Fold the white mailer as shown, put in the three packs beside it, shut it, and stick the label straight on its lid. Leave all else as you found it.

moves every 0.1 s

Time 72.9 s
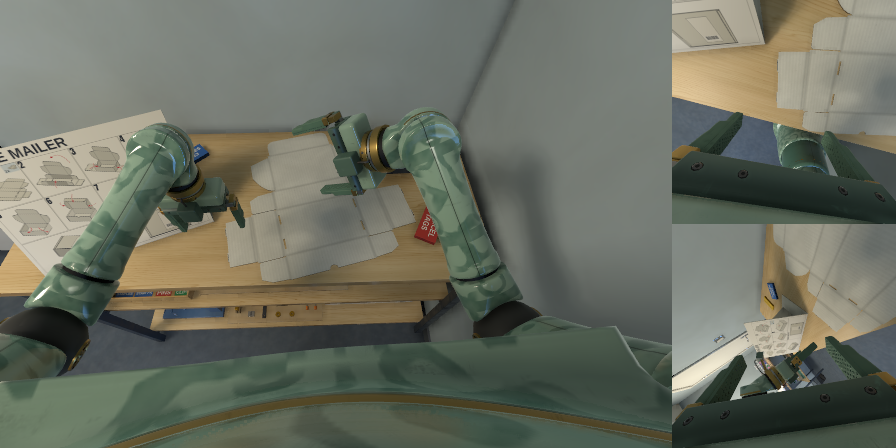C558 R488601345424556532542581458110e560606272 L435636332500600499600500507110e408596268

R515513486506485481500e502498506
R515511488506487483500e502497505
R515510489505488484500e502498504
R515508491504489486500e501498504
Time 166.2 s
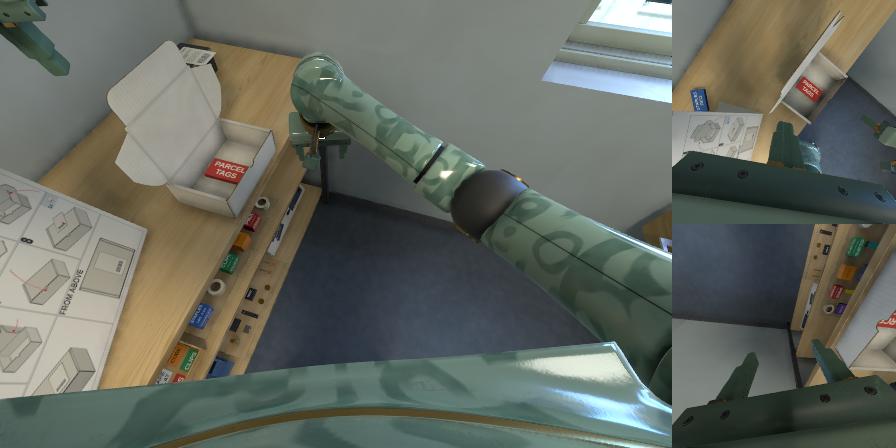C558 R492618367498595530400500494075e549577307 L408559349497597524599500511000e376530276

B491531459
B491528463
B492525467
B493521472
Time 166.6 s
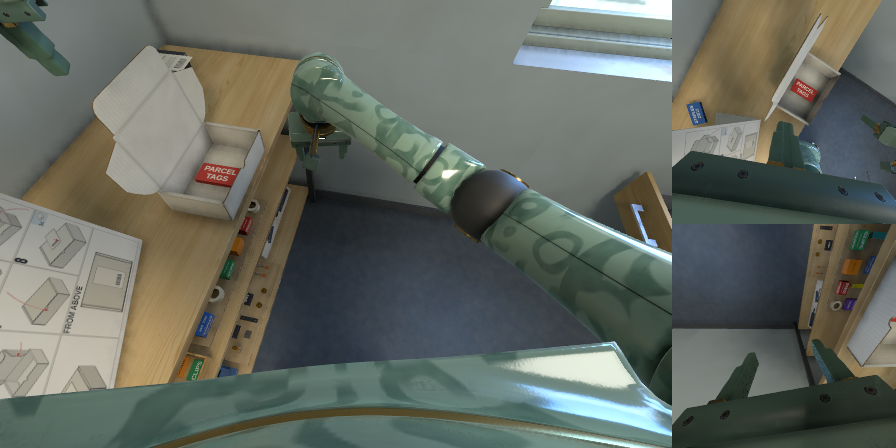C558 R492618367498595530400500494075e549577306 L408559349497597524599500511000e376530276

B494518476
B495514481
B497511485
B498507490
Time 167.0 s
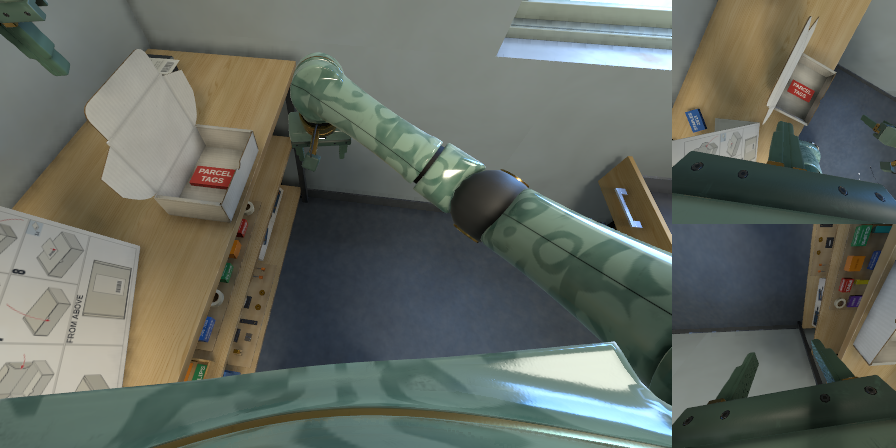C558 R492618367498595530400500494075e549577305 L408559349497597524599500511000e376530277

B499504495
hold
hold
L497500498500500500540
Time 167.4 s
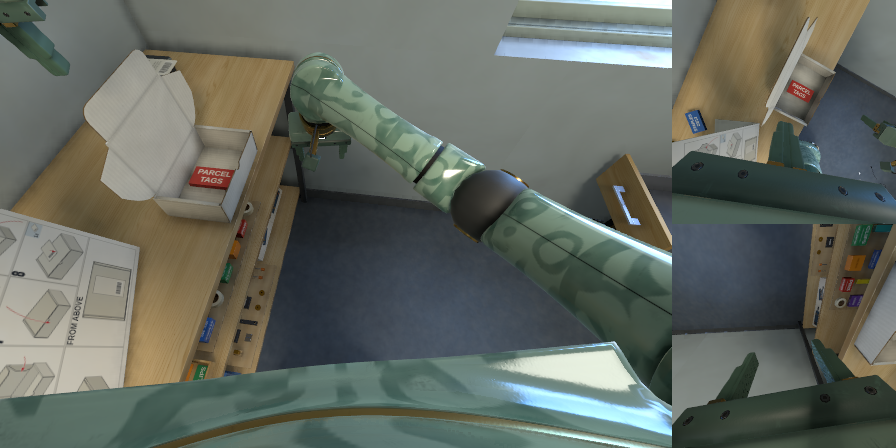C558 R492618367498595530400500494075e549577305 L408559349497597524599500511000e375530277

L480501492500498500540
L461503484500495500540
L450504479500494500540
L449505478499494500526
